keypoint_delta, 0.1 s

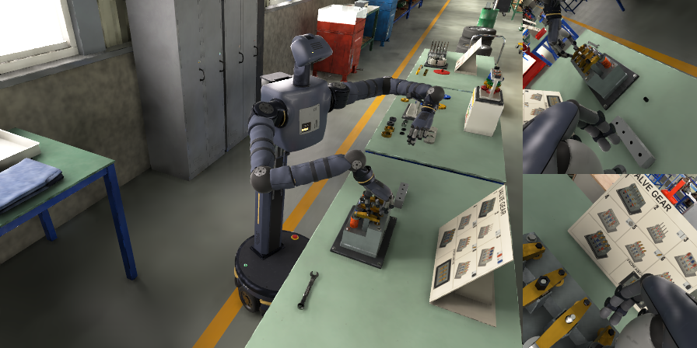R 428 792 1061, 0 100 0, 98 0 -17, 29, tips 18 22 125, 24 67 126, 6 66 125, -10 41 66, -21 39 60. L 703 735 1504, 0 100 0, 62 0 78, 23, tips 15 -27 124, 24 -66 125, 6 -66 125, -9 -40 66, -21 -39 59. Base. Camera 1823, 1 53 85, 100 -3 0

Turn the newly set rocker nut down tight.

R504500490511500499491500503t497511498i500500500m500500500r500500500l501500500 L501500499496501497502501504t500500500i500499500m500499500r500500500l500500500 B500500500
